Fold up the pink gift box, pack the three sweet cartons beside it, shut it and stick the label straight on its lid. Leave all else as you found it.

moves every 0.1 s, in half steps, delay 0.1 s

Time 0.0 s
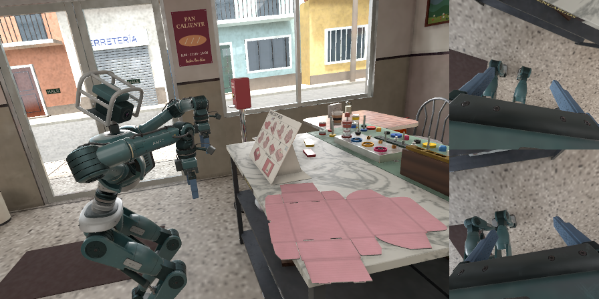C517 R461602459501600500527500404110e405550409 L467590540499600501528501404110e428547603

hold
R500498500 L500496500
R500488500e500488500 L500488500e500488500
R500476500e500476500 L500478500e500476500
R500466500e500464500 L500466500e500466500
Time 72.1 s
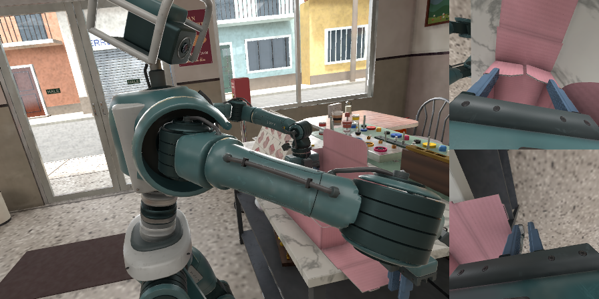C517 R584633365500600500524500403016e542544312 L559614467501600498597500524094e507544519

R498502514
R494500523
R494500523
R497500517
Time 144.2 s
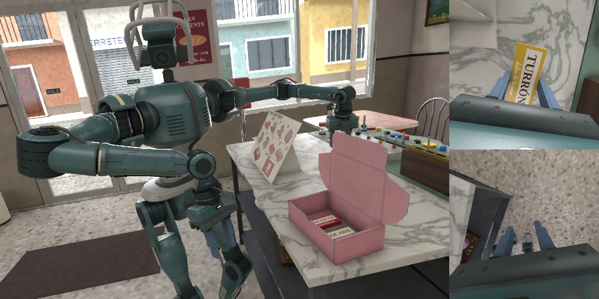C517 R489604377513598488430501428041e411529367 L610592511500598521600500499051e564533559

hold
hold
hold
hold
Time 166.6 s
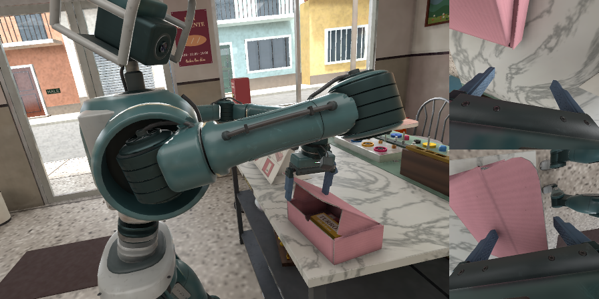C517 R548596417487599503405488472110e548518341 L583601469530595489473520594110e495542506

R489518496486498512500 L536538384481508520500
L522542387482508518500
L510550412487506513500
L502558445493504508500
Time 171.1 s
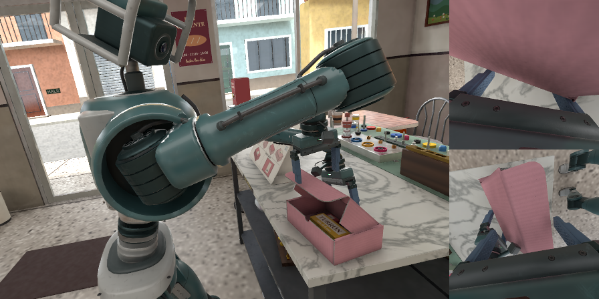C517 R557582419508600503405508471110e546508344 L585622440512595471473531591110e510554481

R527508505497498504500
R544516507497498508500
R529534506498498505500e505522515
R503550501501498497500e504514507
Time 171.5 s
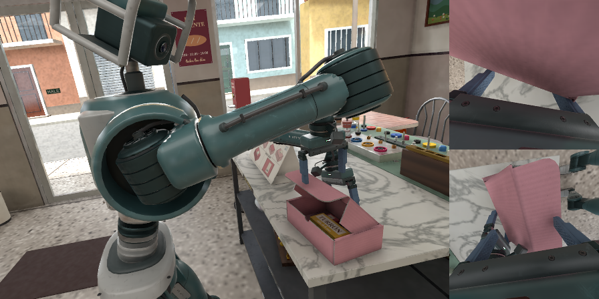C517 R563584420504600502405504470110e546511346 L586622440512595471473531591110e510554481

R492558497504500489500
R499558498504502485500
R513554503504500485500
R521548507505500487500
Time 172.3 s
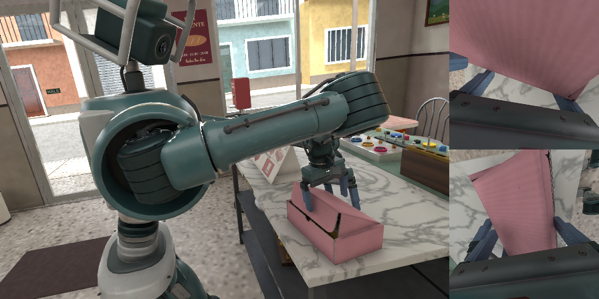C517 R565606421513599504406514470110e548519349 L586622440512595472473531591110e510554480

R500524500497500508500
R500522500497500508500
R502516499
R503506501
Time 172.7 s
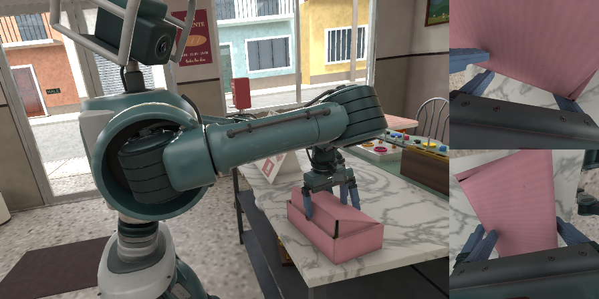C517 R564611421507600502405508470110e548524351 L586622440512595472473531591110e510554480

hold
hold
R489496496502500495500
R479494493505500491500
R484494495503502492500
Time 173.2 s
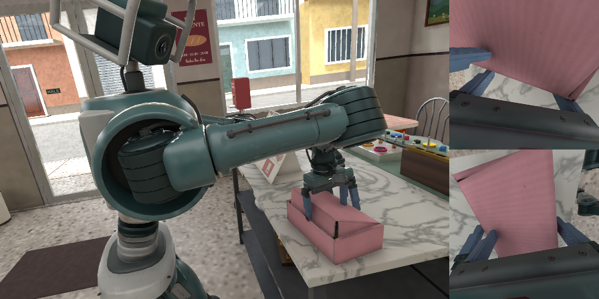C517 R564611421508600502405508470110e548524351 L586622440512595472473531591110e510554480

hold
R500500500500500500500
hold
hold
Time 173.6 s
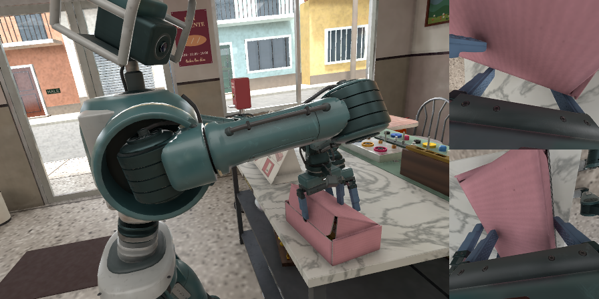C517 R562610420512599504405513470110e548522349 L585622440512595471473531591110e510554481

R497502499497500504500
R496504500496500506500
R495508498497500508500
R495510498498500510500
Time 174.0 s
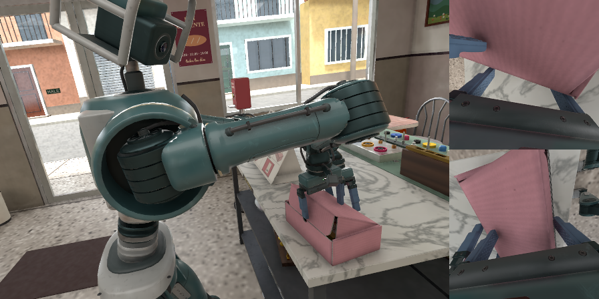C517 R561610420511599503405511470110e548522350 L585622440512595471473531591110e510554481

hold
hold
R497510499498500505500
R496514500497500508500 L503500501
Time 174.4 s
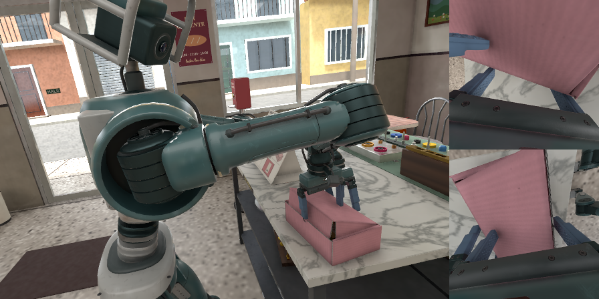C517 R561610419508600503405508470110e548523350 L585622440512595471473531591110e510554481

R497516499497500508500 L505494502
R497516499497500508500 L509486505500498500500
R497516499497500508500 L512468505
R499516498497500508500 L516452505
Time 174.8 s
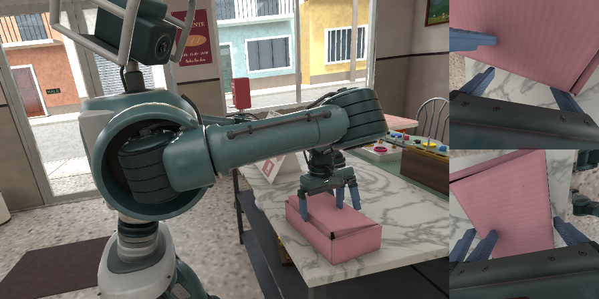C517 R560613419504600501405504470110e549525351 L586620440512595472473531591110e510554480

R500516500499500507500 L516438505
R499514498 L513438505
R497514499498498505500 L508460503
L504486500
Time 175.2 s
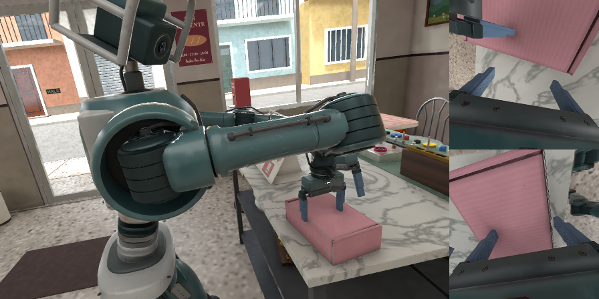C517 R561614419501600501404501470110e549527351 L589610441513595472473531591110e512548480

hold
R496514497498500505500
hold
hold
hold
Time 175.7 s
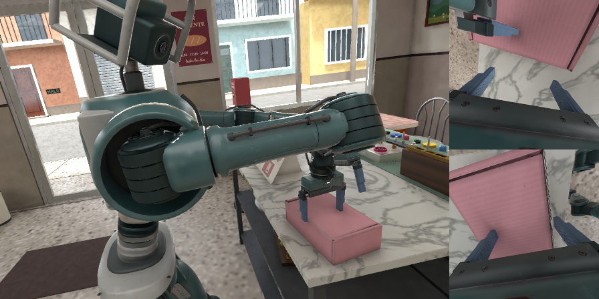C517 R561614420502600500405502470110e549527351 L590606441513595472472531591110e512547480

R496514497
L503504501
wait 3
R496480497499500507460 L469488537509514496460
R499448494499500507460 L435474577519526488460
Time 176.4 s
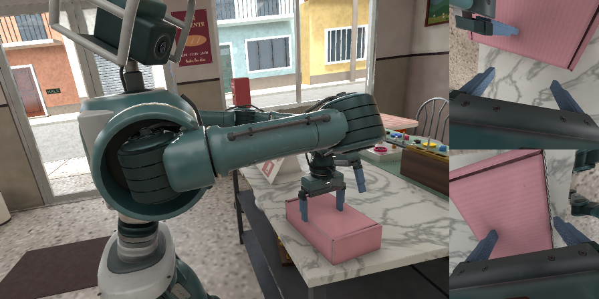C517 R561614420502600500405502470110e549527351 L590607441513595472473531591110e512547480

R519430475499500503460e499458467 L416464602524532486460
R539438447500498500460e499460449 L413462599524534486460
R562464422500500500460 L415464598525534488460e415460598
R572486411500500500460 L415466598525534488460
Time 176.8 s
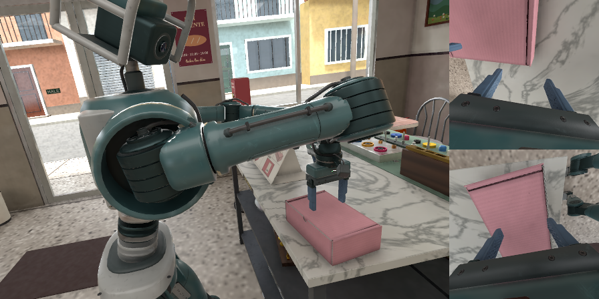C517 R564602414500600500405500470082e548520345 L574600459517597483495518598079e499542502

R573496408500500500460 L414464601525534488461
R574496410500500500460 L414462601525534488500
R573500408500500500460 L413462599525534488500
R570502412499498498460 L415464598525534488500
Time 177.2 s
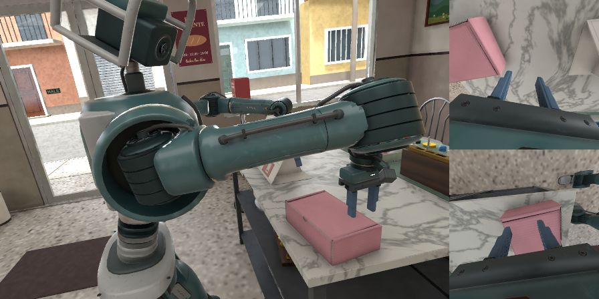C517 R580600395499600500405500470046e548521330 L557592480524597496520499598043e478535519

R547500441499498498463 L415464598525534488500
L419464594523532488500
R502500499 L446476562516522492500
L478492524
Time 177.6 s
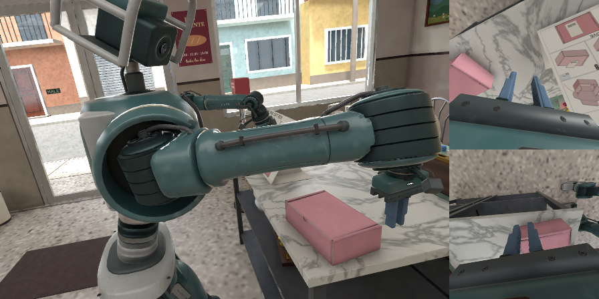C517 R590600382500600500405500469010e547523324 L539585499533594506542480588031e452533527

L499500503
hold
hold
B501502500
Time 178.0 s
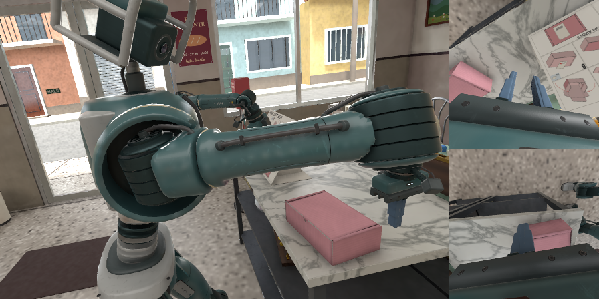C517 R590601382500600500405500469000e547523324 L536584503535593507545477586031e448533528

B502507501
R501500502 B504512502
Re499490503 B507517502
B509521502
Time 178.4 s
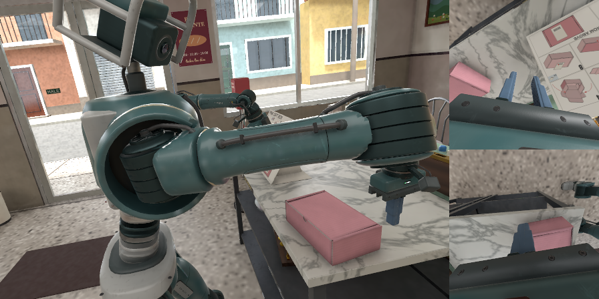C517 R590600385500600500405500469000e548523327 L536583505535593507545477586031e448533530

B510525503
B511529504
B512532504
B514535504
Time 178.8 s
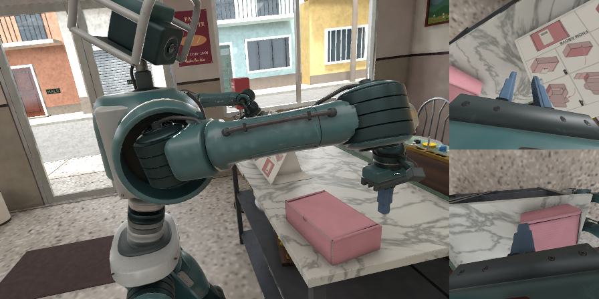C517 R591600398500600500405500468000e549521339 L536584517535593508544477587031e448532541

B514537505
B515538505
B515538505
B515537505
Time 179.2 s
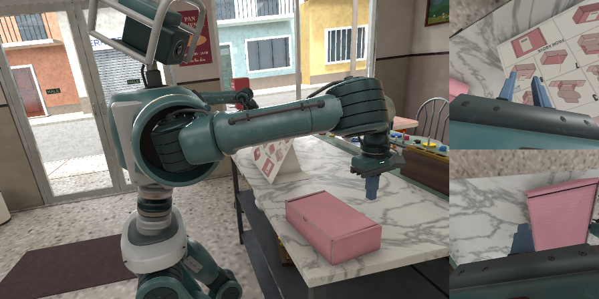C517 R593600416500600500406500467000e552521357 L536584535535593508543477587031e447532558

B514536505
B513535504
B513533504
B512530504
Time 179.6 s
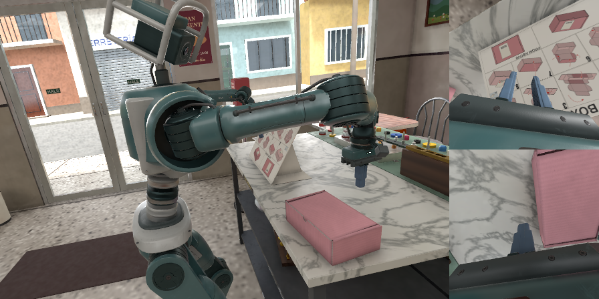C517 R594600435500600500406500465000e554521375 L536584553535593508542477588031e447532575

B510526503
B509523503
B507518502
B505513502
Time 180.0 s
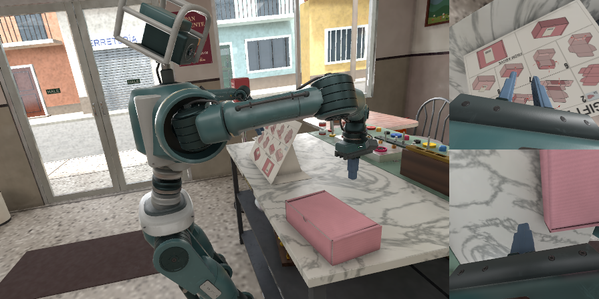C517 R595600449500600500407500464000e555521389 L536584566534593509541477588031e446532587

B503508501
hold
hold
hold
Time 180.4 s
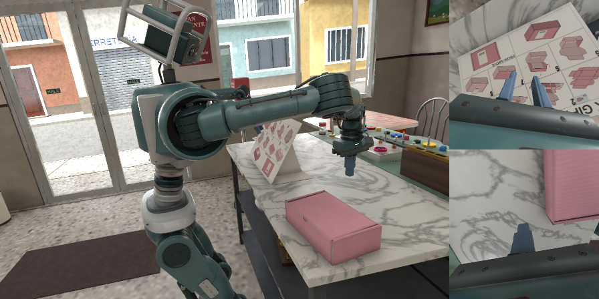C517 R595600454500600500407500464000e556521393 L536584571534593509541477588031e446532591

L489514546511514495500
L479530593522528489500
L471538617525534488500
L472536614525534488500
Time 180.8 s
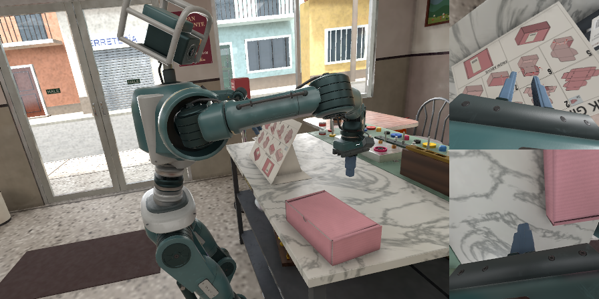C517 R595600453500600500407500464000e556521393 L534587580539591512548469582031e440533591

L475534613525534488500
L477534612525534488500
L480536613527534487500
L483538611527534487500
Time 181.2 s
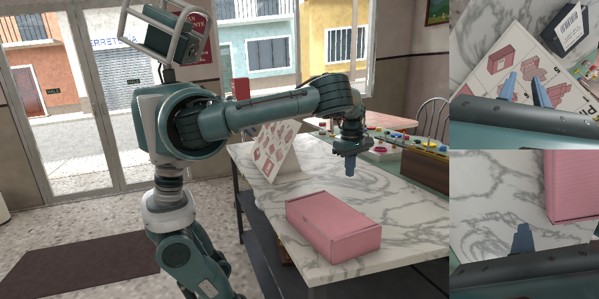C517 R595600453500600500407500464000e556521393 L528594604551585517562451561031e427533589

L491538605525532488500
L500538598522530489500
L507536590522528489500
L509532585522526489500
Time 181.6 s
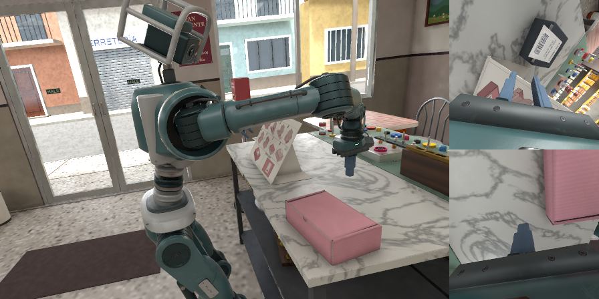C517 R595600454500600500407500464000e556521393 L526602626562577517568437536031e427534589

L509528576518522491500
L505518547511514495500
L504508516505506497500
hold
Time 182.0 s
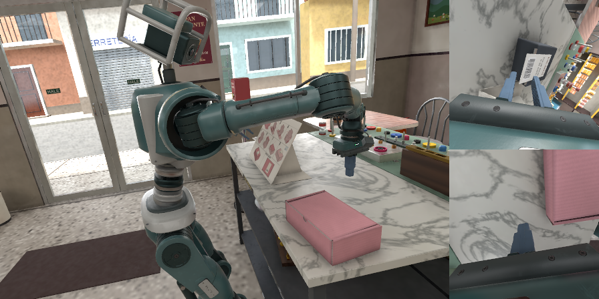C517 R595600454500600500407500464000e556521393 L527608641569571516569429518031e435539590

hold
hold
hold
L500498500
hold
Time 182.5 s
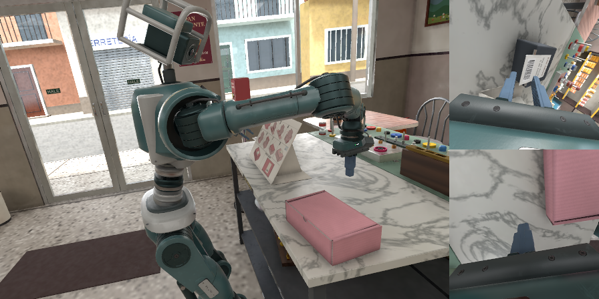C517 R595600454500600500407500464000e556521393 L527608641569570517568429516031e435539590

hold
hold
L505518502
L513534503
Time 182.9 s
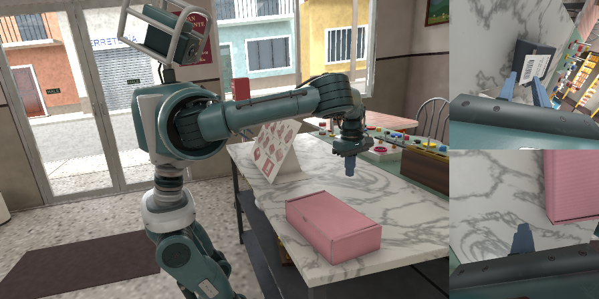C517 R595600454500600500407500464000e556521393 L527608642569570517568429516031e435539590

L522528505
L529510508
L531500509
L530498507
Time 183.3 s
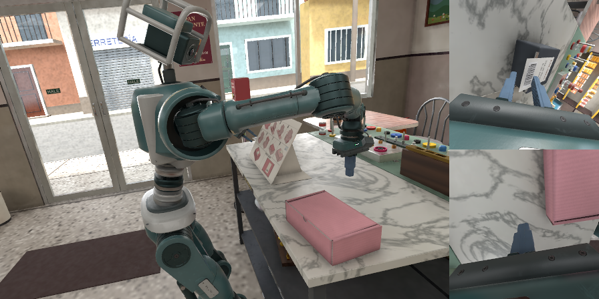C517 R595600454500600500407500464000e556521393 L532613643569570517568429516031e441542590

L522486505
L510476502
L504478503
L501494502
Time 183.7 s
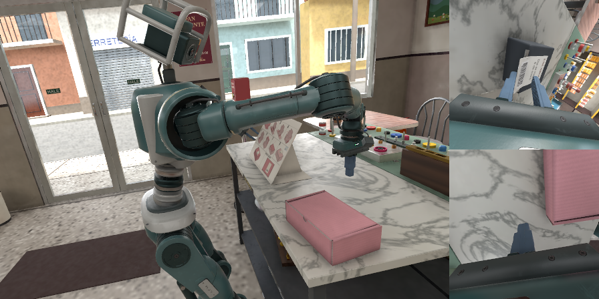C517 R595600453500600500407500464000e556521393 L536609644569570517568429516031e445543590

hold
hold
L500500500500500500469
hold
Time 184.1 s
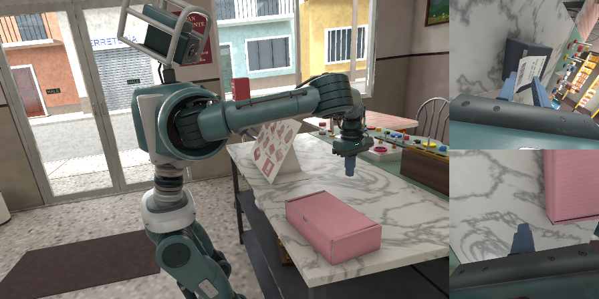C517 R595600454500600500407500464000e556521393 L536609644569570517568429516031e445542590

hold
hold
hold
hold
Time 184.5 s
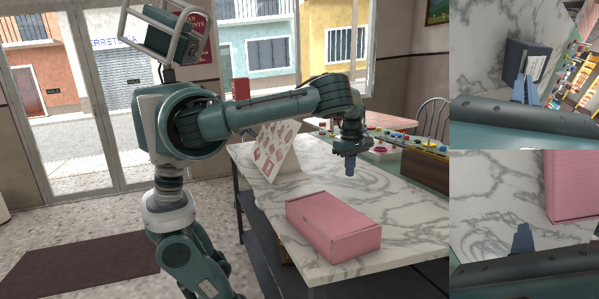C517 R595600454500600500407500464000e556521393 L536609644569570517568429516000e445542590

L504488500
L510466502
L513434503500500500500
L510410502
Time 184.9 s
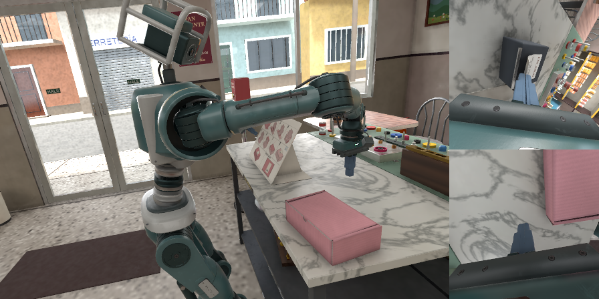C517 R595600454500600500407500464000e556521393 L537604644569571517569429516000e444541591

L494392496
L473386491
L453388481500498500500
L438396473
